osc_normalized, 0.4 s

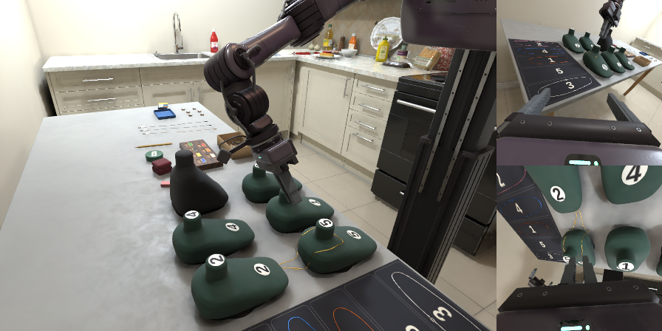R 516 -21 918, -28 43 -85, -26 -89 -37, 13. L 300 322 862, 62 -70 -35, -68 -71 21, 110. Camera 873 353 1247, -49 -75 -45, -84 54 2

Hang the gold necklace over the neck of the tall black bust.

[0.000, -0.003, -0.124, 0.000, 0.000, 0.000, 0.77, -0.003, 0.001, -0.130, 0.000, 0.000, 0.000, -1.00]
